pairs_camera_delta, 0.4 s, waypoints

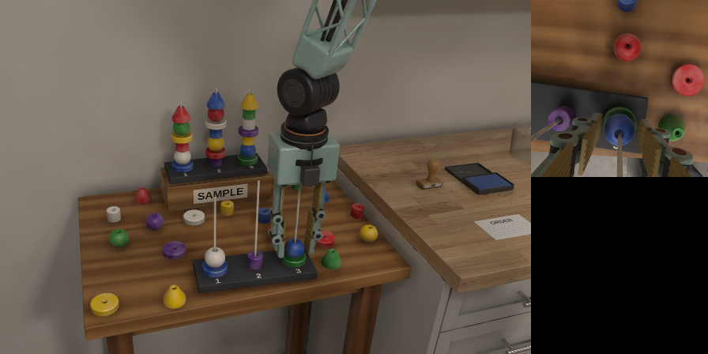R 62 137 1125, -5 88 48, 97 -8 24, 52. Base. Camera 720, 5 -88 -47

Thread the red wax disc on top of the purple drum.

position x=+10 y=-48 z=+42 grip=+12 | base forward=+0 left=+0 turn_left=+0.0
